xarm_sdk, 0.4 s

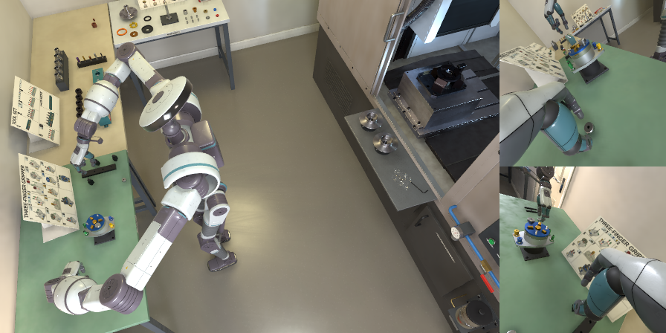R 542 -268 191, -1 0 -100, 83 56 -1, 19, tips 22 30 153, 22 86 155, 9 54 92. L 657 262 42, 1 0 -100, 1 100 0, 25, tips 21 -26 153, 22 -89 155, 8 -54 93. Base. Camera -76 993 1805, -11 -52 -84, -96 28 -5
right.set_servo_cartesian([542.1, -268.1, 191.0, -179.7, -0.1, 123.9])
right.set_gripper_position(137)
right.move_thumb(21.8, 30.4, 153.1)
right.move_index(22.4, 85.6, 154.6)
right.move_middle(9.0, 54.2, 92.5)
left.set_servo_cartesian([656.9, 261.5, 42.4, -179.9, 0.5, 179.7])
left.set_gripper_position(177)
left.move_thumb(21.4, -26.4, 153.5)
left.move_index(22.1, -89.1, 154.9)
left.move_middle(8.5, -54.1, 92.9)
base.move(0.0, 0.0, 0.0)

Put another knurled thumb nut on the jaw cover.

right.set_servo_cartesian([542.2, -268.3, 190.7, -179.6, -0.1, 123.9])
right.set_gripper_position(136)
right.move_thumb(21.7, 30.5, 153.1)
right.move_index(22.3, 85.5, 154.6)
right.move_middle(9.0, 54.3, 92.7)
left.set_servo_cartesian([651.9, 261.2, 25.5, -179.9, 0.4, 179.7])
left.set_gripper_position(173)
left.move_thumb(21.5, -26.6, 153.5)
left.move_index(21.9, -89.1, 154.9)
left.move_middle(8.4, -54.2, 93.3)
base.move(0.0, 0.1, 0.0)
